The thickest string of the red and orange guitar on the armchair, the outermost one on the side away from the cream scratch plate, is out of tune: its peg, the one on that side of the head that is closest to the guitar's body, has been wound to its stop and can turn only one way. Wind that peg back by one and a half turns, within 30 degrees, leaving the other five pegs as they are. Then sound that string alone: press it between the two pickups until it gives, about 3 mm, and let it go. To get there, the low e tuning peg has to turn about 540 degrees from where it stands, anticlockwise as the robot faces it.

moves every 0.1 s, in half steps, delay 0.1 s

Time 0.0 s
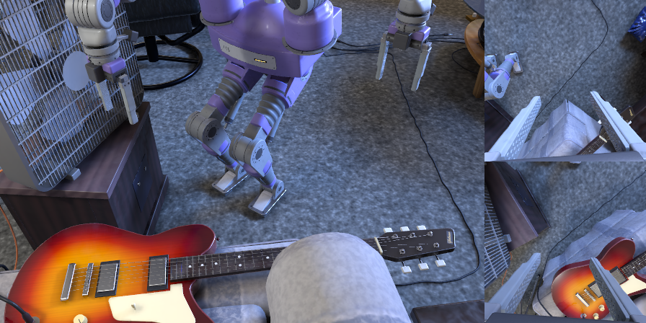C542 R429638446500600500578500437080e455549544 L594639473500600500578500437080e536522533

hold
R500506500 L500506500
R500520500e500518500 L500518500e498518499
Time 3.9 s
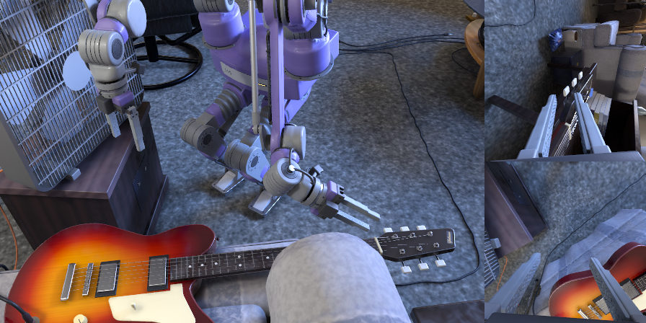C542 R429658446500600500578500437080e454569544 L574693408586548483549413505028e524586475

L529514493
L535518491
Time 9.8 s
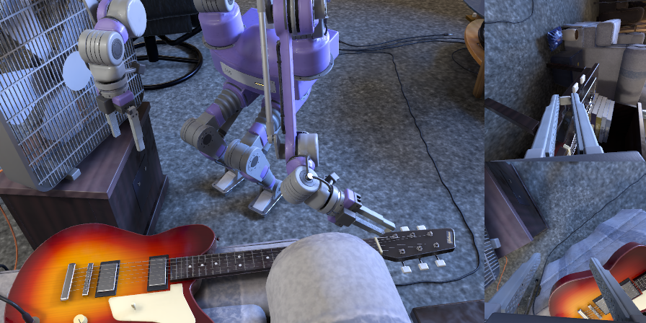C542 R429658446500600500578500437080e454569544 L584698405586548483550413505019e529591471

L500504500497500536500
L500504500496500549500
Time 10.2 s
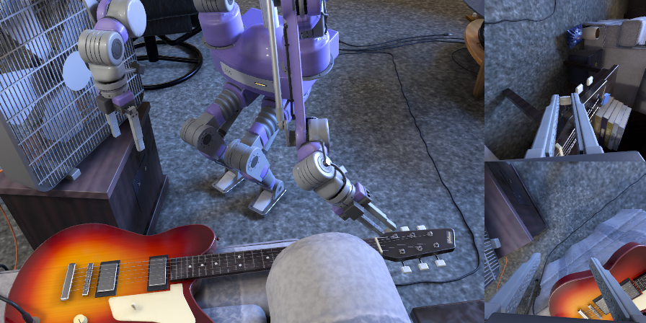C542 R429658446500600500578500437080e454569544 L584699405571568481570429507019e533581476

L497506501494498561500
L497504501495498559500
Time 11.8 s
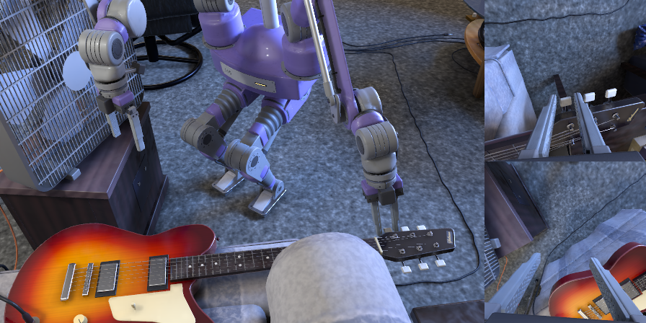C542 R429658446500600500578500437080e454569544 L583700405531592478595470510028e542572482

L504498500506500439500
L503498499506500439500
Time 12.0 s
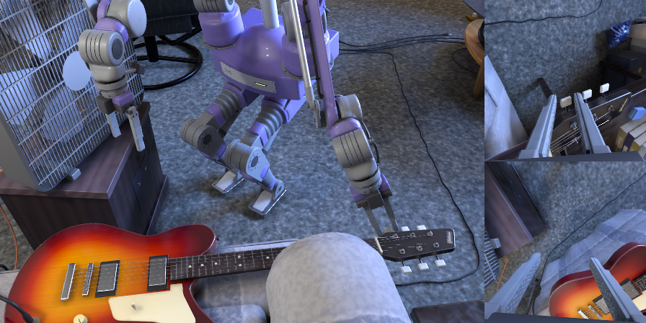C542 R429658446500600500578500437080e454569544 L583699405547586479588454509028e539573481

L503496499505500441500
L500496500505500445500
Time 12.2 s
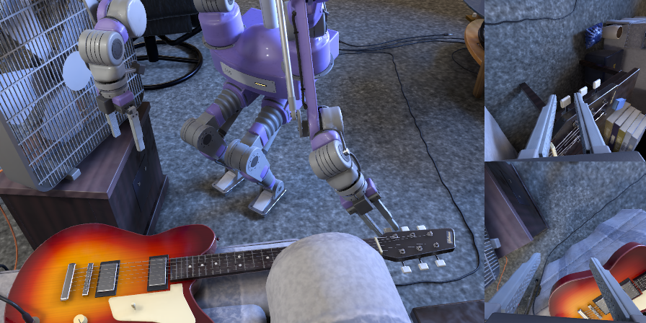C542 R429658446500600500578500437080e454569544 L584699405569570481572431507028e533582476

L500498500504498458500
L500500500502498472478
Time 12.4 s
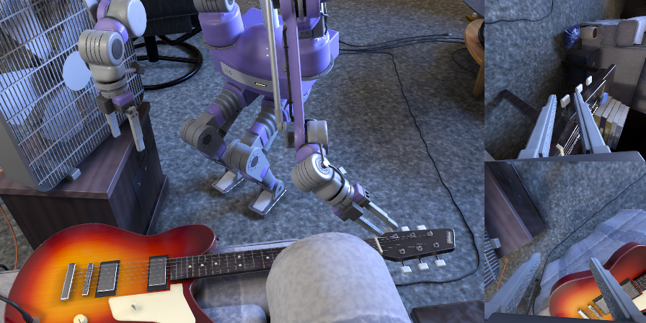C542 R429658446500600500578500437080e454569544 L584699405581556482558418506028e530588472

L500500500502500486500
hold
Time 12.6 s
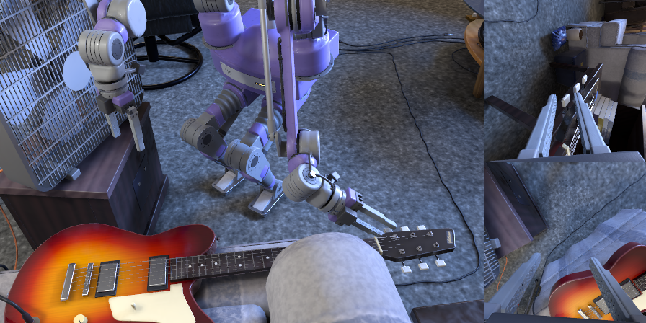C542 R429658446500600500578500437080e454569544 L584699405585550483551414506028e529590472

hold
hold
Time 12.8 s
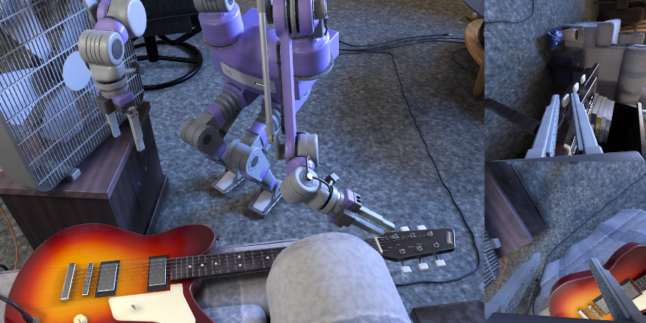C542 R429658446500600500578500437080e454569544 L584698405586548483549413505012e529591471

hold
hold
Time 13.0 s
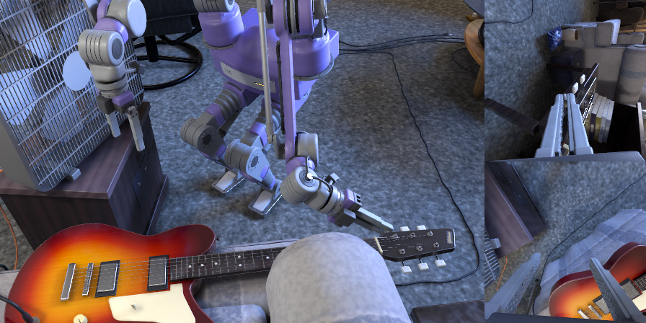C542 R429658446500600500578500437080e454569544 L584698405586548483549413505006e529591471

L500502500500500500497
hold
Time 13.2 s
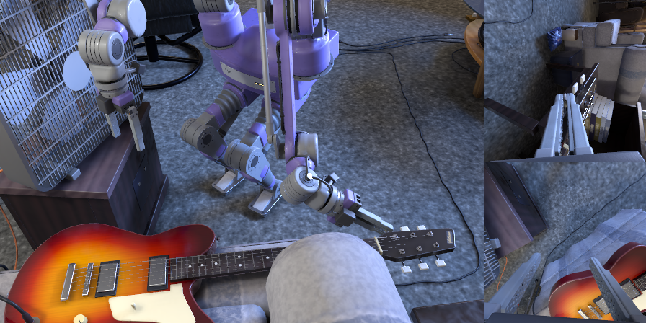C542 R429658446500600500578500437080e454569544 L584698405586548483549413505006e529591471

hold
L500502500499500502504
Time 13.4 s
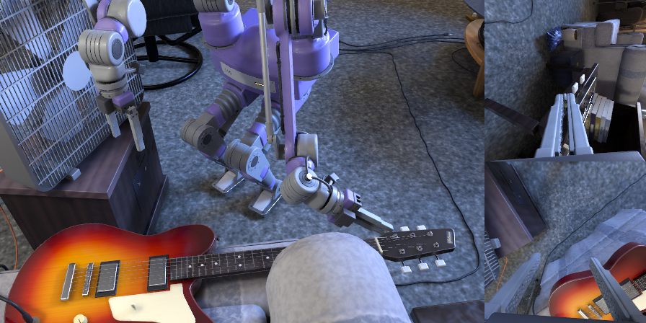C542 R429658446500600500578500437080e454569544 L584698405586548483549413505006e529591471

hold
hold
L500502500500500511500
